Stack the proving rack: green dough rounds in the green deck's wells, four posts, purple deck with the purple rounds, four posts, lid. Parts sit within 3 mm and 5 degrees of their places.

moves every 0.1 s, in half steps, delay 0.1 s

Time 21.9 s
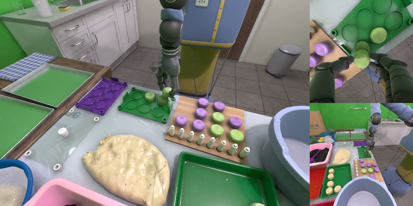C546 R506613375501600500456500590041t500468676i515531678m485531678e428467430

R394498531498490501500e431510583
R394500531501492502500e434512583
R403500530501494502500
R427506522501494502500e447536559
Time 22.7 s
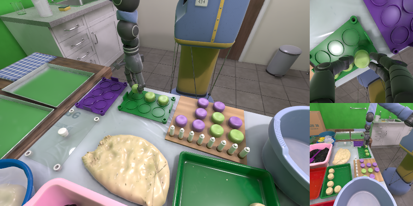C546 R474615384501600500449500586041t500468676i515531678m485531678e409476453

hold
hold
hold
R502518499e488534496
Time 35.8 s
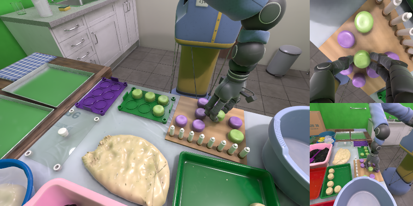C546 R563617343500600500410500456043t500467677i515532678m485533678e477481389

R400484525500506500500e415488546
R389494527501506502500e413492550
R389496527501508502500e412496552
R390498528501508502500e412502555
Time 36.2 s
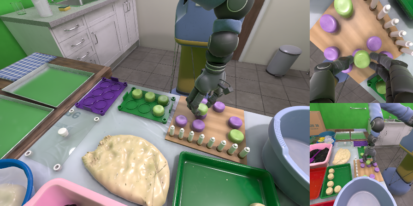C546 R540613348500600500408500461043t500467676i515532678m485533678e455477402

R390498528500508500500e415502560
R390498528500508500500e419502562
R388496528501508502500e421502566
R389496527501508502500e424506567
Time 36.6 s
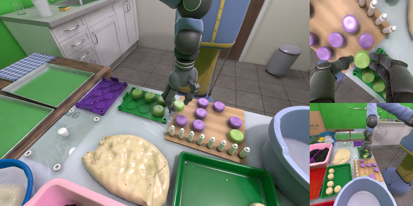C546 R517613354501600499406500466042t500468676i515532678m485533678e437477415

R389498527501508502500e427506569
R394496526501506502500
R403498525501506502500
R426506521
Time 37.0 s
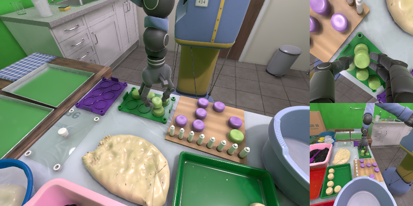C546 R497613359500600500405500470042t500468676i515532677m485532678e426477426

R452510514
R478508507
hold
hold
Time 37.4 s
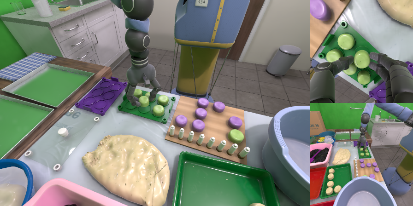C546 R485615362500600500404500472042t500468676i515532677m485532678e419480434

R503496501500502500500
R503496501
hold
hold
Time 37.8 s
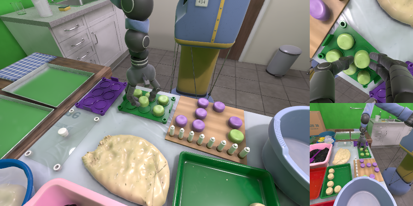C546 R485615362500600500404500473042t500468676i515532677m485532678e419480434

hold
R503518501
R504536500e504520483
R504540500
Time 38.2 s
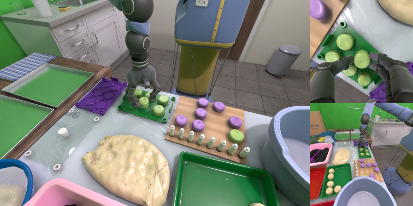C546 R485619362500600501404500473041t500468676i515532677m485532678e419482432

R503526498498500501500i500498500m500496499
R501514502
hold
Ri500498500
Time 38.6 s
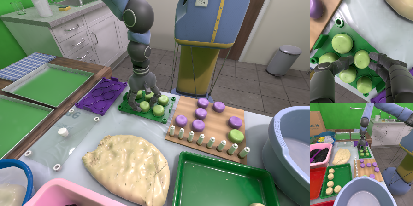C546 R485623361500600500404500473041t500468676i515531678m485532678e420484431

hold
Rm500497500
Rt500501500i500499500m500499500
R501496502t500499500i500501500m500501500
Rt500498500i500503500m500503500
R503496501t500496500i500504500m500504500
R503496501t500495500i500505500m500505500
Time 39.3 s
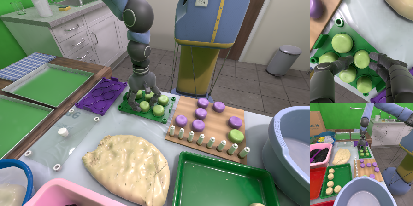C546 R485623361500600500404500473045t500466676i515533678m485534678e420484431

Rm500503500
Rt500497500
R501494502m500501500
R503480501i500501500
R506466499
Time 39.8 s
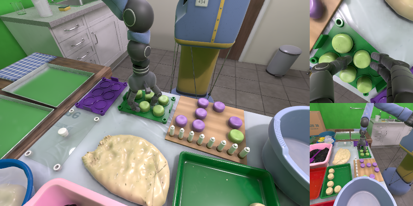C546 R485623361500600500404500473053t500462677i515537678m485537678e419483431

R522462493
R542466483498500501500
R569476471497500499500
R589486461494502499500e549496446
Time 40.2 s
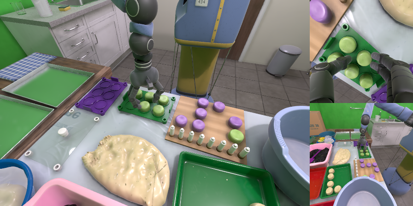C546 R489617360500600499404500473053t500461677i515537678m485537678e422480430

R599496459494502499500e555502437
R603496457493502497500e558504438
R599498459493502497500
R598498457492504498500
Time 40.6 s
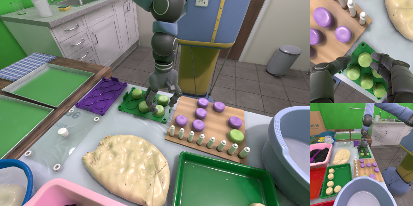C546 R511615350501600496403500474053t500461676i515537678m485537678e437479414

R601498458492504498500
R601498458491502496500e562512447
R601498458491502496500e565508450
R601496458492504498500
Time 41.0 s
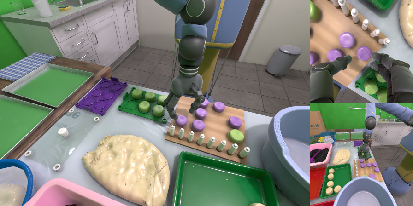C546 R529616342502600491403500477053t500461676i515537678m485537678e447481405

R599498459492504498500
R598498457492502498500
R598498457492502498500
R599498459492502498500
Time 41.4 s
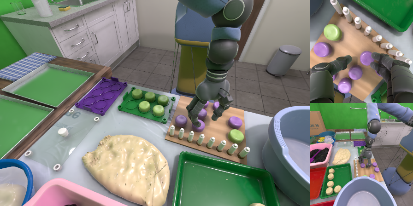C546 R552615331503599485402500479053t500461676i515537678m485537678e467483393

R599498459492504498500e577514461
R592498462e576510467
R569498471494502499500
R547498480
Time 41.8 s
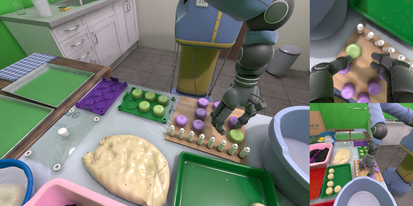C546 R571616323503598481402500481053t500461676i515537678m485537678e483485386

R524498492
hold
R503496501
hold
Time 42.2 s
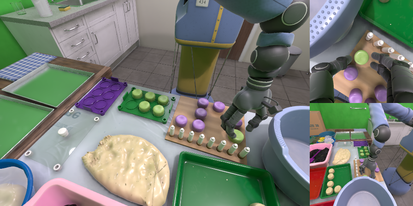C546 R575616321504598480402500481053t500461676i515537678m485537678e485485385

hold
hold
R503516501
R503534501
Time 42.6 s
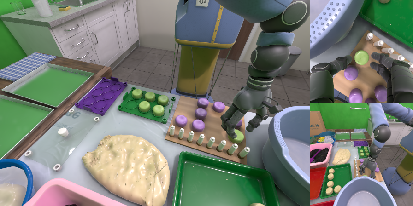C546 R575617321504598480402500481053t500461676i515537678m485537678e485486385

R503540501
R501532502t500504500i500496500m500496500
R502518503t500505500m500495500
R501506502t500505500i500495500
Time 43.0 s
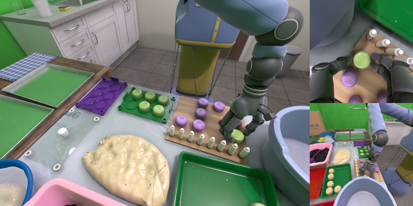C546 R576624321504598480402500481048t500464677i515535678m485535678e486491383

Rt500504500i500496500m500496500
Rt500502500i500499500m500499500
Rt500503499i500499500m500498500
Rt500505499i500497500m500497500
R501494502
R501478502m500497499
R498460504i500497499
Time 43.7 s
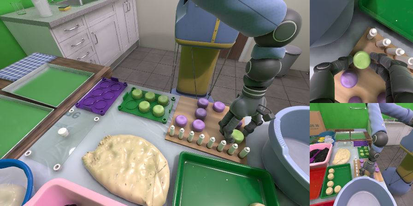C546 R575623321504598480402500481044t500467676i515533678m485533678e485490383

R480450513m500496499
R455454523
R425468535
R407482544e413480542
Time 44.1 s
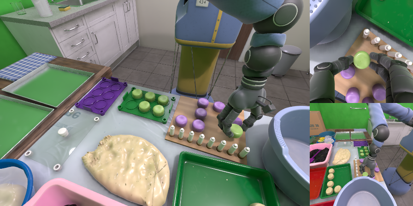C546 R571615323504598479402500481043t500467676i515532678m485532678e480485387

R398494547
R398496547
R398498547
R398496547e408496560
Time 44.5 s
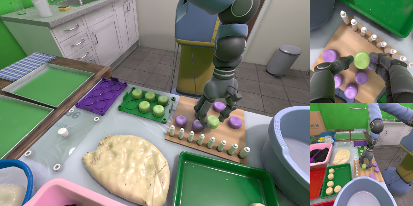C546 R547613333504598479402500481042t500467676i515532678m485532678e456481400

R398498547e412496562
R398498547e412500567
R398496547e414504570
R396498548e413506576
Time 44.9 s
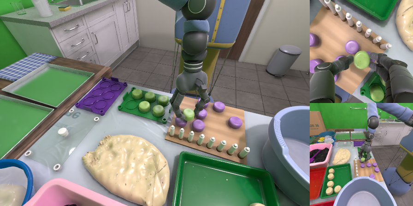C546 R528613342504598479402500481042t500467676i515532678m485532678e442480410

R398496547e418504580
R400498548e422508582
R398496547e421510589
R398496547e424516590
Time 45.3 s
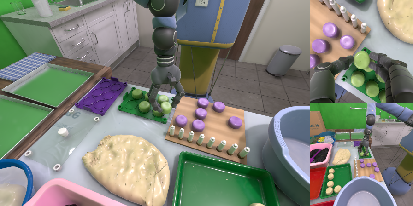C546 R506613351504598479402500481042t500468676i515531678m485532678e424481427

R398496547e429516594
R398498547e433516596
R402498547e437524596
R409498543i500497500e436550594
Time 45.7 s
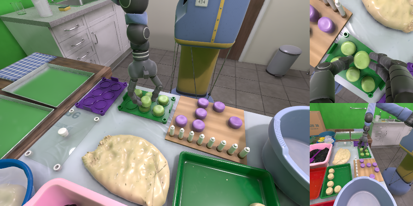C546 R484613361504598480402501481041t500468676i515531678m485532678e409484447

R430506532t500504500e450554571
R454510521e471536544
R482506509499500503500t500504499m500497499e487512520
Rm500496500
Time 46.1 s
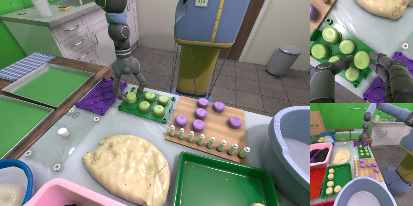C546 R468615368505598480402501481041t500468677i515531678m485531678e399492462

R503496501t500503499m500497500
hold
R501500502
R503518501
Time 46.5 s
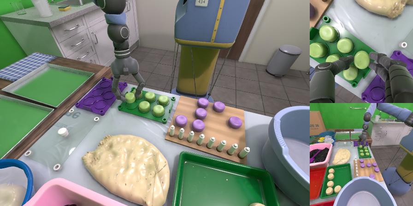C546 R468615368504598479402500481040t500469677i515531678m485531678e399492462

R503536498t500502500i500498500
R503540498m500498500
R502530499t500501500i500499500
R503512501
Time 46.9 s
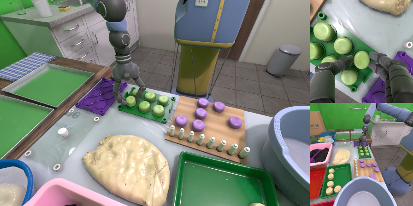C546 R468622368504598480402500481040t500468677i515531678m485531678e399496460

R504502502m500499499
hold
hold
Rm500499500
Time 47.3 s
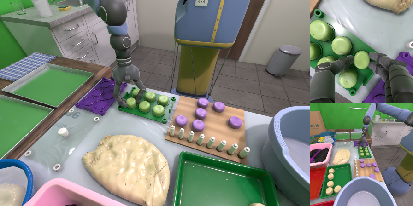C546 R468623368503598479402499481041t500468677i515531678m485532678e399496459

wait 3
R503496501t500501500i500499500
Rt500499500i500501500m500501500
Rt500498500i500502500m500502500
Rt500496500i500504500m500504500
Rt500495500i500505500m500505500
Rt500495500i500505500
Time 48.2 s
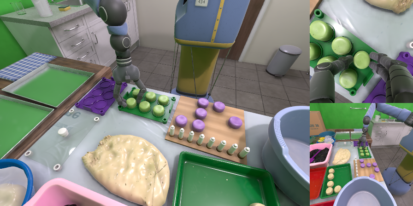C546 R468623368504598479402500481046t500465677i515533678m485534678e399496460

hold
R501494502
R501480502
R504466500
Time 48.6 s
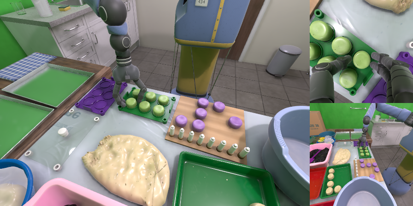C546 R468622368504598479402500481054t500461677i515537678m485537678e398496460

R518460487503498501500e512476485
R532460473t500505500i500495500m500496500e524468464
R555468452505496504500t500513500i500487500m500488500
R571478439508494505500t500513500m500488500
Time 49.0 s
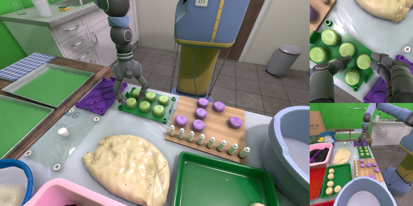C546 R472615364504598481402500480050t500463677i515535678m485536678e401491457

R579484430510492505500t500513500i500487500m500488500
R580486429510490505500t500507500i500494500m500494500e581476388
R581486430510490508500t500506500i500494500m500495500
R579484430508490509500t500502499i500499499m500499500
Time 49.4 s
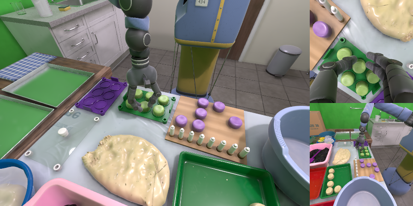C546 R490612348500599489404497473022t500478677i515522679m485523678e421484429

R579484430510492508500t500506498i500495499m500496499
R579486430509492506500t500501500i500498500m500497500
R578488432509492506500t500504499i500497499m500497499e597490418
R572488438506492506500t500507497i500494498m500495498
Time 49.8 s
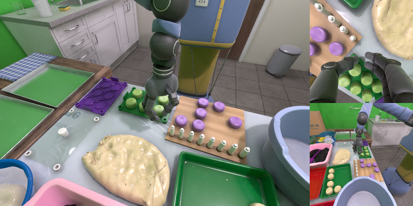C546 R506610333496600496406494467015t500481676i515519678m485520678e441481410

R556488453t500499500i500500501m500499500
R538492469501498502500i500501501m500500501
R518494487i500503501
R507496496
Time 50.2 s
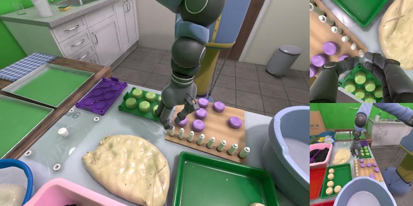C546 R514609326494600498407494465015t500481676i515518678m485519678e452480402

R503498501498500501500
R503498501
R503500501
R503516501
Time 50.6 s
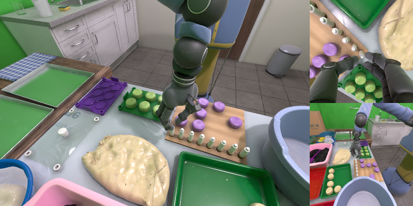C546 R515609325493600498407493465015t500481676i515518678m485519678e452480402

R503536501
R503542501
R503536501t500503500i500496500m500496500
R501518502t500504500i500495500m500495500
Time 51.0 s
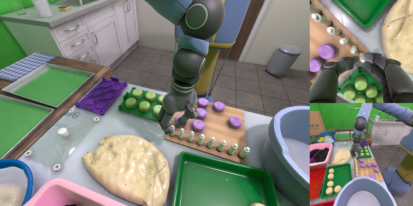C546 R515616325494600498407493465015t500481676i515518678m485519678e452484400

R502506503t500504500m500495500
Rt500504500i500495500m500495500
Rt500504500i500495500m500495500
Rt500499500i500495500m500499500
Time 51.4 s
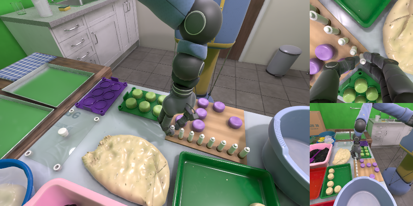C546 R515618325493600497407493465006t500485677i515513678m485513679e452486400

Rt500502499i500499499m500498499
R503496501t500504498i500498498m500497498
R501478502i500499498
R499458506i500498499m500497499
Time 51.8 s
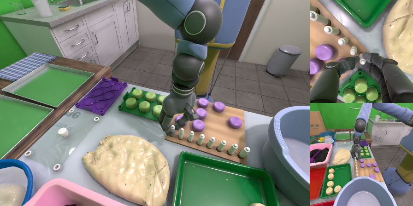C546 R515617325493600498407493465005t500485676i515512678m485513678e452485400

R485450526500506500500t500504499
R472454550500514500500m500496499
R455470575500522500500e440484551
R443484590500530500500e431492560
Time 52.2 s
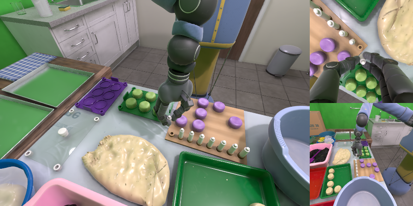C546 R511609332494600497405493471005t500485676i515512678m485513678e447481405

R438494597501534502500
R439498599503536501500
R439500599502540499500
R439500599502542499500
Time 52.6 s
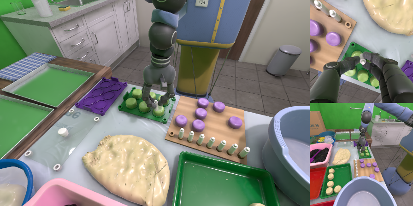C546 R496608355493600499400493499005t500485676i515512678m485513678e428480423

R438498600503540501500e430512577
R439498599503540501500e435508581
R439500599501540502500e434514586
R439500599501536502500e435518592
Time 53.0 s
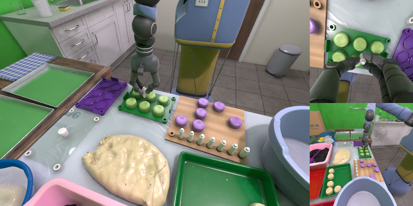C546 R483608375493600501404493528005t500485676i515512678m485513678e413482441

R440500596503532501500e437518596
R444500592502528499500e444520596
R460504568501520502500e457520571
R475512544501512502500
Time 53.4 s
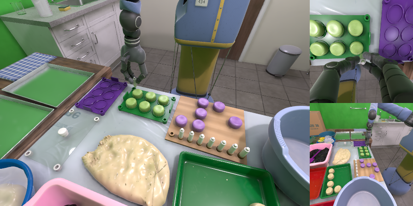C546 R472609392494600502411494545005t500485676i515512678m485513678e403485456

R489510521503506501500
hold
hold
hold
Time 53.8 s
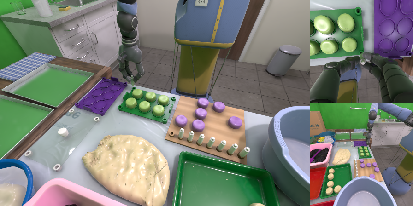C546 R469611396494600503413493548005t500485676i515512678m485513678e400488462

R501512502
R501524502499500498500
R500528500
R502520499
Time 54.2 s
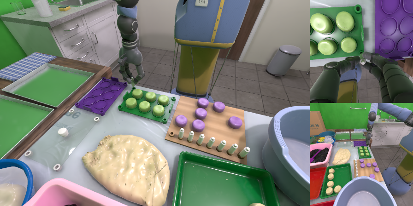C546 R469615396495600503413494548005t500485676i515512678m485513678e400490461

R503512501
R503508501
R503502501497500499500
hold
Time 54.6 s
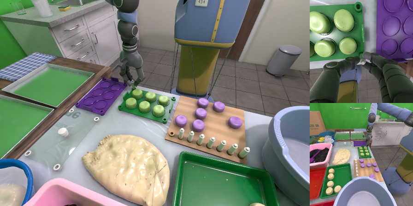C546 R469617396495600503413494548005t500485676i515512678m485513678e399492461

hold
Rt500503499i500498500m500497499
R501496502t500501500i500499500m500499500
Rt500499500i500501500m500501500
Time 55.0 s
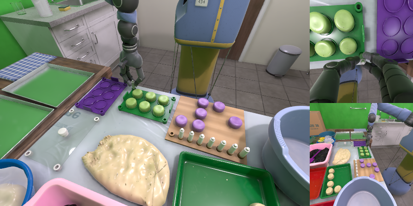C546 R469617396495600502413495548005t500485677i515513678m485513678e399492461

Rt500498500i500502500m500502500
R503496501t500496500i500504500m500504500
Rt500496500i500505500m500504500
Rm500504500
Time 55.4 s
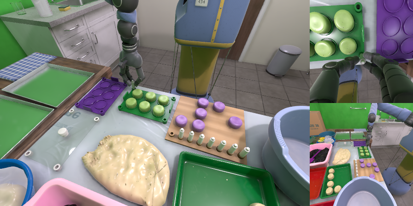C546 R469617396495600502413495548012t500482677i515516678m485516679e399492461

hold
R504486502
R504468502e503486508
R507452493500502500500e506474506
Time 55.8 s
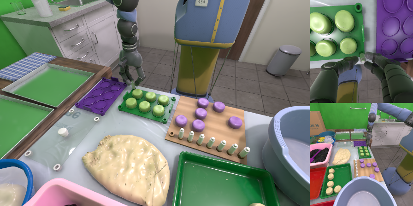C546 R469614396495600502413495549016t500480677i515518678m485519679e399490462

R516448481500504500500
R533456458501508502500
R552472432503514501500
R565486412503518501500e555482402
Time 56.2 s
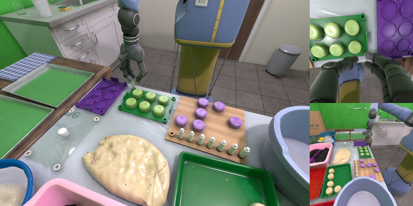C546 R475606387495600503416494553016t500480677i515518678m485519679e405484454

R569496407500520500500e561488401
R568498408498522501500e561494405
R568500408498524501500e560506408
R569502407500526500500e573490410
